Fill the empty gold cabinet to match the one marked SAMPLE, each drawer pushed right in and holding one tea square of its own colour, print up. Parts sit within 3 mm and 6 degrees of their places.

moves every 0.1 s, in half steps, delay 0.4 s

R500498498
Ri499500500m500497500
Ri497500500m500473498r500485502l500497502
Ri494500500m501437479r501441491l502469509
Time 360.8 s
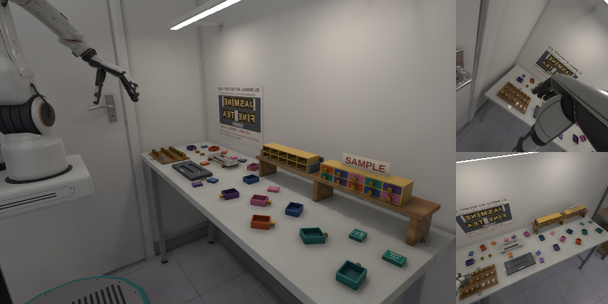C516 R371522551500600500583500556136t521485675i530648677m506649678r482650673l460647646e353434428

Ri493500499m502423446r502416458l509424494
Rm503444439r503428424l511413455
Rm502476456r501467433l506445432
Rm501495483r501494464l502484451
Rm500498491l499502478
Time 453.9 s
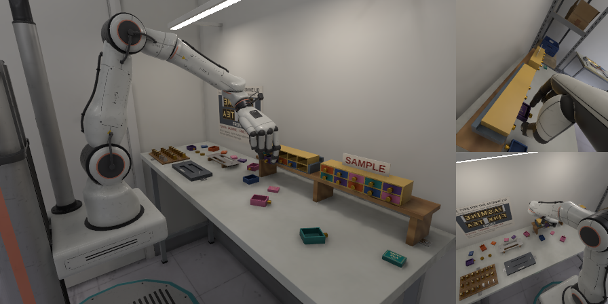C516 R532575477510599505551499414027t522533677i521601678m509563591r486559581l468559573e429471443

R481506531m499500503r500500503l500500502
R481506529r500500503l501500502
R487504522m500500503l501500502
R497502514502500500500m500500503l501500502
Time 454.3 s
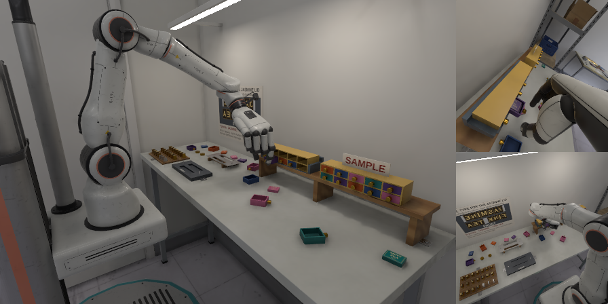C516 R528575476511599505551499414028t521533677i521601678m509563600r486557590l469557580e425470440

R506498508
R517494508m500500502l500499501
R524494514l500499501
R525496516
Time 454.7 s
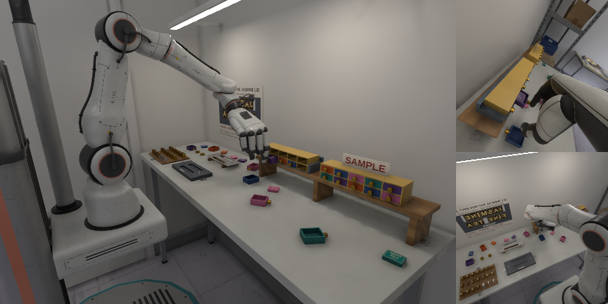C516 R525576482511599505551499414028t521532677i521601678m509562603r486557594l469556582e425470442

R524498514l501500501
R518498510
R513498507
hold
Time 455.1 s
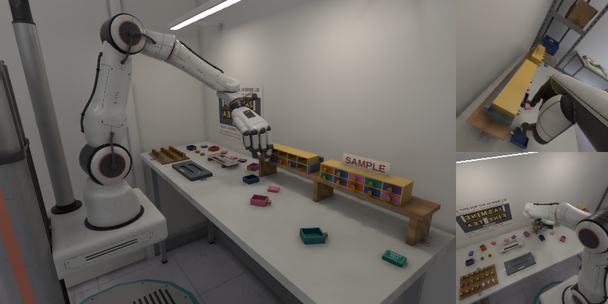C516 R529575485510599506551499414028t522532677i521601678m509562605r486557594l469556584e428471444

hold
hold
R492498490500498500500
R485498476500494500500t500505499i501495499m500500499r500500499l500500499
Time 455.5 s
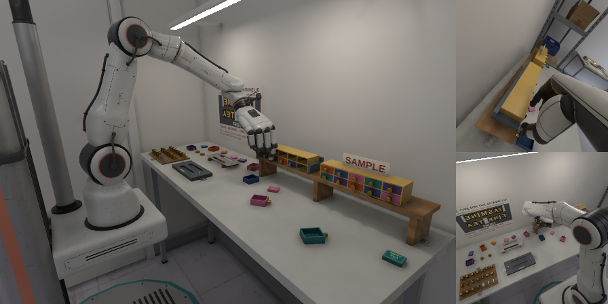C516 R532575487510599505551500414028t522532677i521601678m509562605r486557594l470556585e431473447

R491498451500486500500t500511498i501489498m500500496r500500496l500500496
R507498426500476500500t501517497i502484497m500500495l501500496
R524498403498464502500t500498501i500502501m500500502r500500501l500500501
R538498388498458502500t500497501i499503501
R543496383498456502500t499491502i498508502m500500503
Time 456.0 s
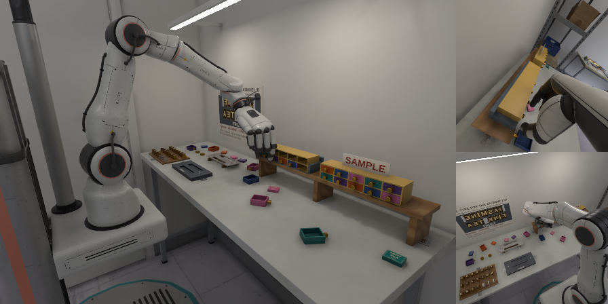C516 R531575485510599506552499415027t522533677i521600678m509562605r486557594l470556584e429472445

R543496383496454501500m500500501
R542498388496456499500
R539504400497462497500
R538504412497466497500
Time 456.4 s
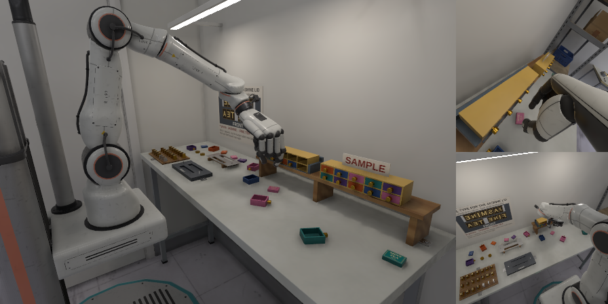C516 R534576468507600507569500428014t522542676i523593677m509562603r486557592l470556583e421469435

R536506424497470497500
R533506436497476497500
R530508441497478497500
R529508445498478498500
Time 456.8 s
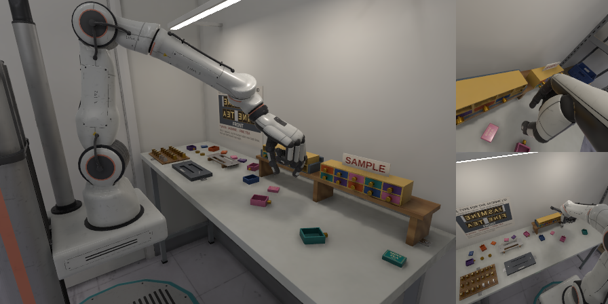C516 R544576442502600507591501459022t521536677i521597678m509562605r486557594l469556584e418468429

R526508447498478498500
R526508447498478498500
R526508448498480498500
R529508443498478498500
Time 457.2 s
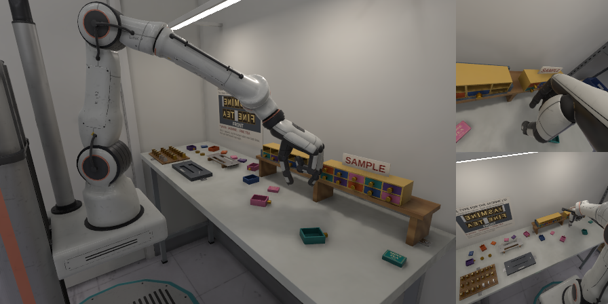C516 R552578427501600506598500479022t521536677i521597678m509562605r486557594l469556584e424469427

R533510438498474498500
R541514429498468498500
R549514421498464498500
R554516416498462498500
